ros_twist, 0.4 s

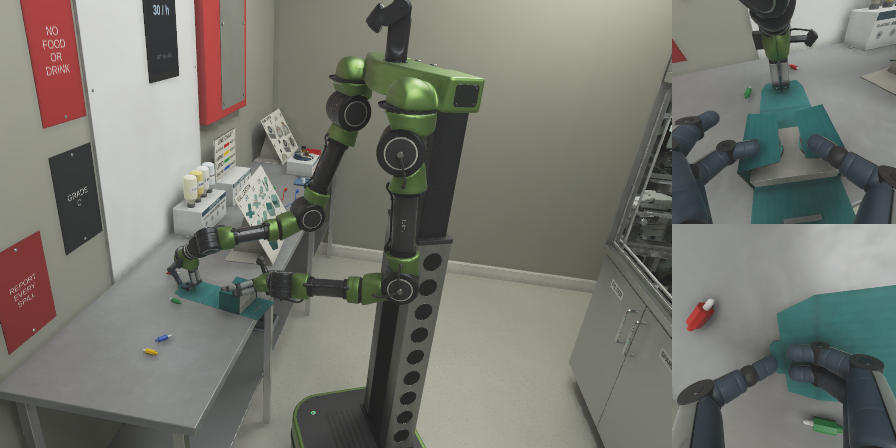R 630 -235 854, 16 -12 -98, -77 61 -20, 8, tips 0 -15 131, 12 11 131, -12 11 131. L 448 -90 926, 70 -59 -41, -69 -70 -17, 66, tips 0 31 129, 12 -74 140, -12 -30 130. Base. Camera 578 1271 1780, -28 -87 -41, -96 28 7

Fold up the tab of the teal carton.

right_twist: {linear: {x: -0.010, y: 0.007, z: 0.005}, angular: {x: -0.03, y: -0.03, z: 0.00}}
right_gripper: {position: 0.000}
right_thumb: {thumb_x: 0.000, thumb_y: 0.003, thumb_z: -0.002}
right_index: {index_x: 0.000, index_y: 0.000, index_z: 0.000}
right_middle: {middle_x: 0.000, middle_y: 0.000, middle_z: 0.000}
left_twist: {linear: {x: 0.000, y: 0.000, z: 0.000}, angular: {x: 0.00, y: 0.00, z: 0.00}}
left_gripper: {position: 0.066}
left_thumb: {thumb_x: 0.000, thumb_y: 0.000, thumb_z: 0.000}
left_index: {index_x: 0.000, index_y: 0.000, index_z: 0.000}
left_middle: {middle_x: 0.000, middle_y: 0.000, middle_z: 0.000}
cmd_vel: {linear: {x: 0.000, y: 0.000}, angular: {z: 0.000}}
